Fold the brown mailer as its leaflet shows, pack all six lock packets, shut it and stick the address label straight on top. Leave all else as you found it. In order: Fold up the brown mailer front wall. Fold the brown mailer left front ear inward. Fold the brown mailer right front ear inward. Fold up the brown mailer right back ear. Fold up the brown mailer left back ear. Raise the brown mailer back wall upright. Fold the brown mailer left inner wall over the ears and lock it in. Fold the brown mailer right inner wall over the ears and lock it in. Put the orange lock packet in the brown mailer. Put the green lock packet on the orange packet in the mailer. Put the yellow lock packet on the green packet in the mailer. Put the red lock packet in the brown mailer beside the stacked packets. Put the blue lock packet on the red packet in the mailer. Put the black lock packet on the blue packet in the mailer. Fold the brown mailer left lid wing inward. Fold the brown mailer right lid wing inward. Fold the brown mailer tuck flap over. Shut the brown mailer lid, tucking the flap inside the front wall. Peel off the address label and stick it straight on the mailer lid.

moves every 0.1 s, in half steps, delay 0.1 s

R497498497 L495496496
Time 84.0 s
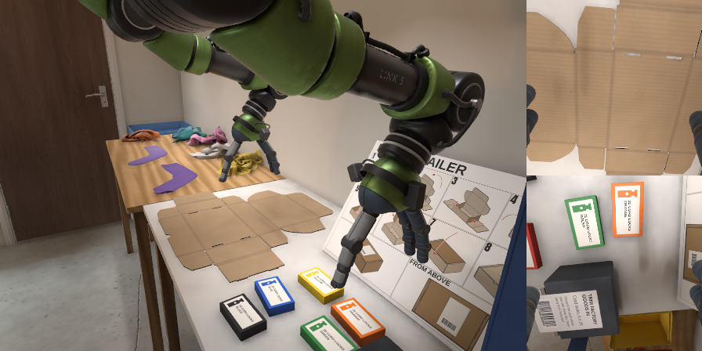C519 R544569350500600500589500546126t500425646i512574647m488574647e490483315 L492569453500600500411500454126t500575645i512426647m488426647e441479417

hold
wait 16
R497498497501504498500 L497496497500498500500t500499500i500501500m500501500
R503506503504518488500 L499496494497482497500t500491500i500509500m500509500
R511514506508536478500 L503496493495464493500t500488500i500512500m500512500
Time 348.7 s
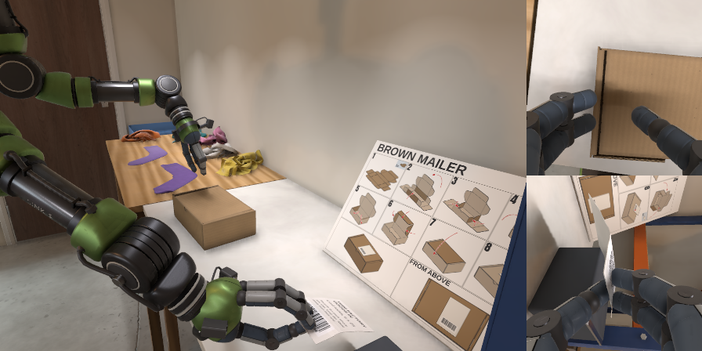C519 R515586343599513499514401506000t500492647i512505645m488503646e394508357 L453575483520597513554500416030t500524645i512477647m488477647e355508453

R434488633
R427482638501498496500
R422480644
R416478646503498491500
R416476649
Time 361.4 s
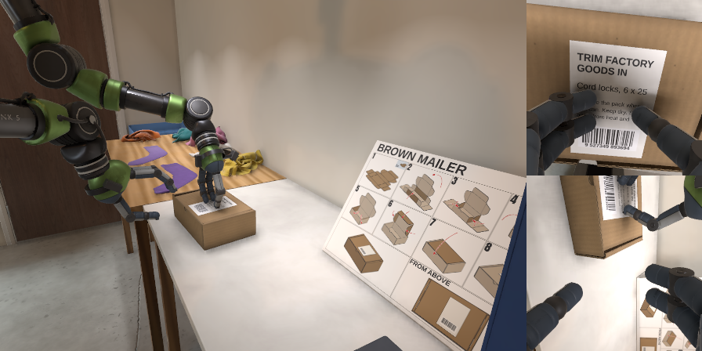C519 R444573415570555546546416530054t500464645i512534646m488534647e395501318 L466590457500600500555500416030t500524646i512476646m488477647e378503455

R500492483 L497496500i500501500
L491482497t500501500
L471476484i500502500
R497498500 L451476470i500501500
L447496466
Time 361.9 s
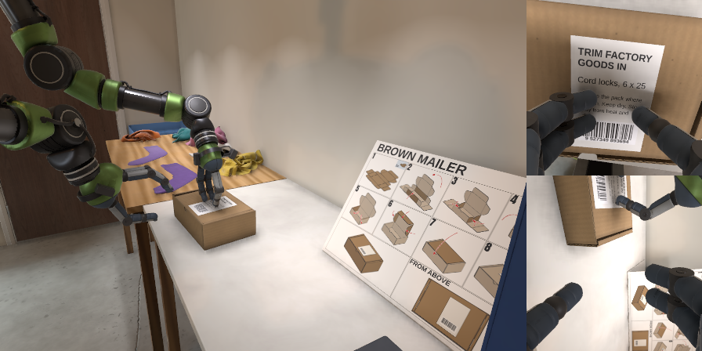C519 R445572412572550547542413528054t500464645i512534646m488534647e395498311 L465589456500600500555500416030t500524645i512477646m488477647e376504455

L457514473
L478528485
L490530496
L497522500
hold
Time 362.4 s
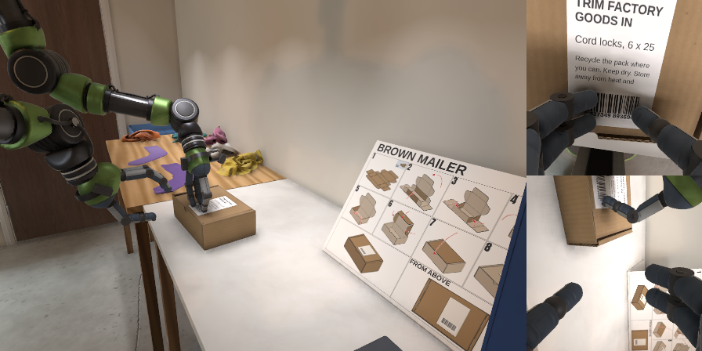C519 R444571411572550548542413528054t500464645i512534646m488534647e395497311 L459591452500600500555500416029t500524645i512477646m488477647e369506453

Li500500501
hold
Li500499501
hold
Lt500501501
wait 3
Li500499501
R501502501 Li500499502m500499501
hold
hold
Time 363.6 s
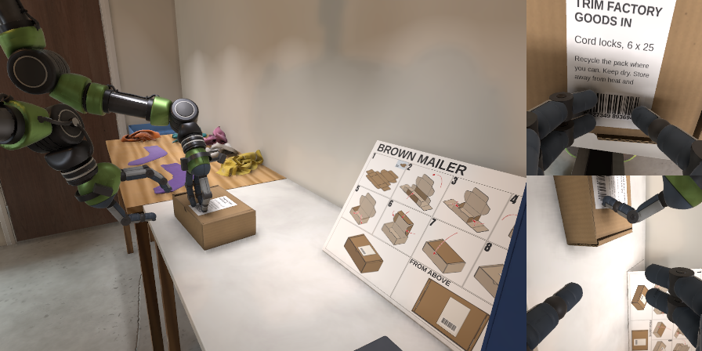C519 R444572411572550548542413528054t500464645i512534646m488534647e395497311 L459591452501600500555500416029t500524645i512477646m488477646e369506453

Lt500502501
Lm500499500
hold
Li500498502
L493490502t500511501i500489502m500491500
L487450502t500522500i500478501m500484500
L469422512501500496500t500525499i500473500m500484500
L443410531508500486500t500512499i500485499
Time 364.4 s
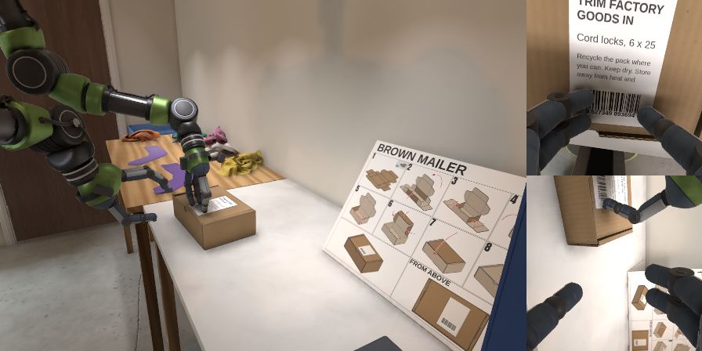C519 R444572411572550547542413528054t500464645i512534646m488534647e395498311 L458589452500600500555500416046t500533646i512469648m488470647e368506452

L412424546515500478500t500501500i500497499
L395438558519500474500t500496500i500504499
L390446564519500471500
L390450567519500471500
L390450567519500471500
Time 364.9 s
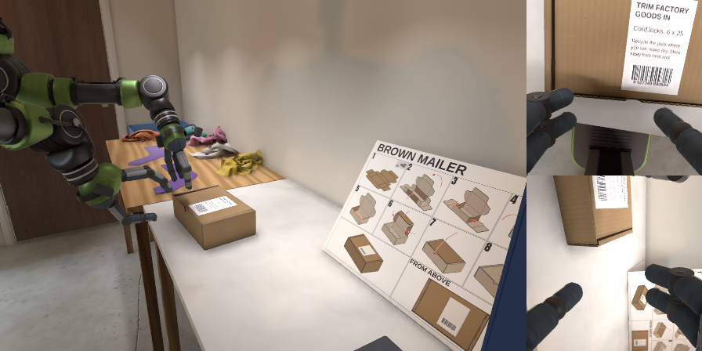C519 R444572411572550548542413528054t500464645i512534646m488534647e395497311 L444575460513599508555500416067t500543645i512458647m488460647e344509448

L390452567521500473500
L407458555518500475500
L437472534
hold
hold
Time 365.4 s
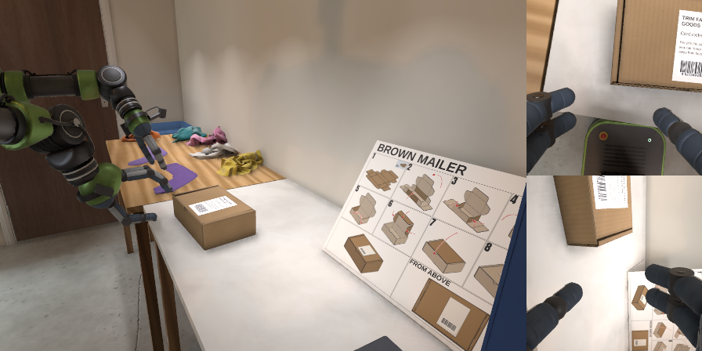C519 R444572411572550548542413528054t500464645i512534646m488534647e395498311 L425566472531593519555499416066t500543645i512459646m488460647e323505437

hold
hold
hold
hold
hold
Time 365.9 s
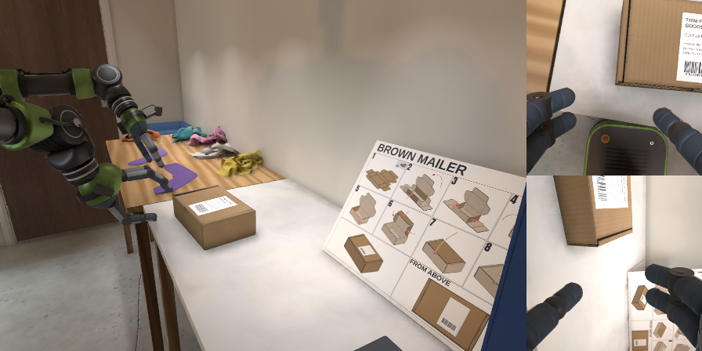C519 R444572411572550547542413528054t500464645i512534646m488534647e395498311 L424566473531593520555500416066t500543645i512459646m488460647e321505436

L497502503
hold
hold
hold
hold
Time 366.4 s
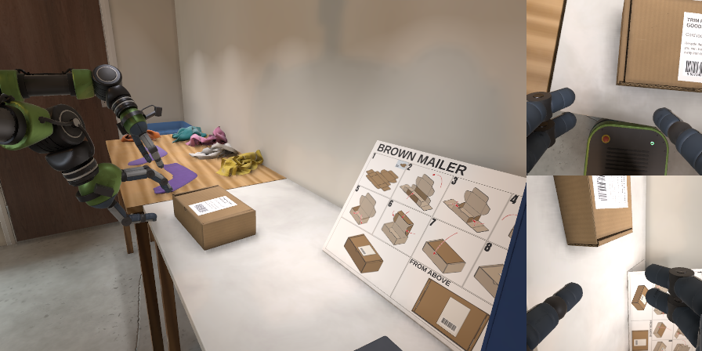C519 R444572411572550547542413528054t500464645i512534646m488534647e395498311 L424566473531593520555500416066t500543645i512459646m488460647e321505436

hold
hold
hold
hold
hold
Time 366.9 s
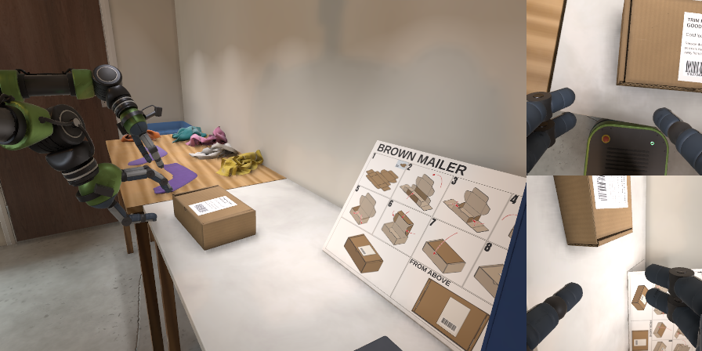C519 R444572411572550547542413528054t500464645i512534646m488534647e395498311 L424566473531593520555500416066t500543645i512459646m488460647e321505436

hold
hold
hold
hold
hold
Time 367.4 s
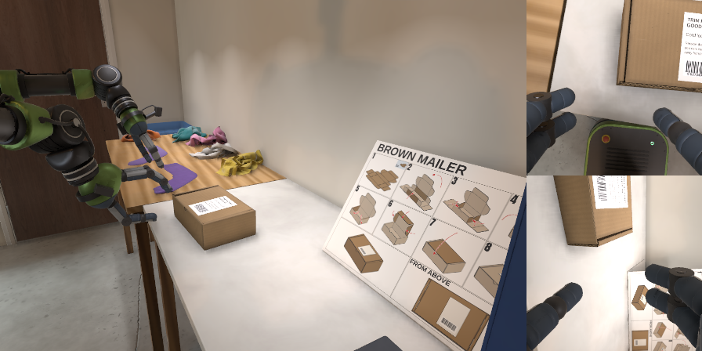C519 R444572411572550547542413528054t500464645i512534646m488534647e395498311 L424566473531593520555500416066t500543645i512459646m488460647e321505436

done
